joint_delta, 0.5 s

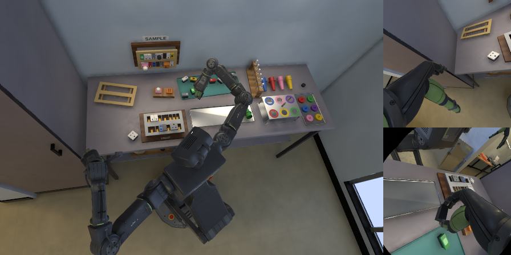R joints 92 72 -74 84 127 -107 -84, 391 -382 132, 1 -1 -100, -31 95 -1, 38, tips 14 21 124, 24 74 125, 5 73 125, -10 42 56, -22 41 51. L joints 34 116 11 118 117 -84 30, 302 356 305, 0 0 -100, -100 0 0, 96, tips 15 12 123, 21 -106 124, 4 -106 125, -13 -107 122, -28 -104 102. Torso joints 332. Base. Camera -131 301 1377, 26 -35 -90, -63 -77 11

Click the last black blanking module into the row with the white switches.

R519318475565536510499485t506544481i497474492m500477491r499500500l501499500 L495505507493505499496500 T496 B500500500
